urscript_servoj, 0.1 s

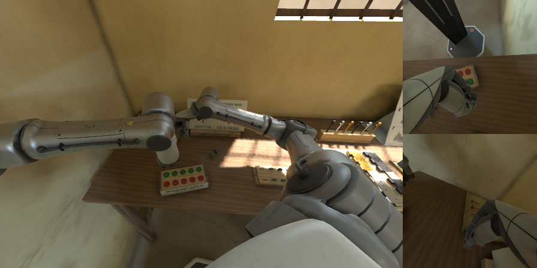R joints 29 59 -27 116 70 -63 12, 611 -266 884, -5 17 -98, 80 60 6, 0, tips 19 44 122, 20 56 124, 7 48 69, -11 46 62. L joints 90 18 -77 114 83 -88 -70, 499 -126 946, 68 -4 -73, 73 -4 68, 2, tips 16 -37 134, 26 -55 135, 8 -56 135, -12 -47 60. Torso joints 681. Base. Head -34 43. Camera 124 -50 1384, 60 -41 -68, -57 -82 0
servoj([0.5094, 1.0222, -0.4645, 2.0260, 1.2198, -1.1062, 0.2090]) # right
rq_move(255) # right
set_thumb([0.019, 0.044, 0.122]) # right
set_index([0.020, 0.056, 0.124]) # right
set_middle([0.007, 0.048, 0.069]) # right
set_ring([-0.011, 0.046, 0.062]) # right
servoj([1.5750, 0.3110, -1.3481, 1.9837, 1.4452, -1.5285, -1.2181]) # left
rq_move(250) # left
set_thumb([0.016, -0.037, 0.134]) # left
set_index([0.026, -0.055, 0.135]) # left
set_middle([0.008, -0.056, 0.135]) # left
set_ring([-0.012, -0.047, 0.060]) # left
set_torso([0.681])
set_base([0.000, 0.000, 0.0000])
set_head([-0.6013, 0.7502])

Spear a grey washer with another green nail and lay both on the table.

servoj([0.3683, 1.1356, -0.3786, 2.1487, 1.3088, -1.0747, 0.1857]) # right
set_thumb([0.019, 0.050, 0.120]) # right
set_index([0.020, 0.054, 0.123]) # right
set_ring([-0.011, 0.045, 0.063]) # right
servoj([1.5489, 0.3032, -1.2865, 1.8394, 1.6240, -1.5401, -1.3615]) # left
rq_move(255) # left
set_thumb([0.009, -0.059, 0.126]) # left
set_index([0.023, -0.046, 0.132]) # left
set_middle([0.006, -0.048, 0.131]) # left
set_base([0.000, 0.000, 0.0006])
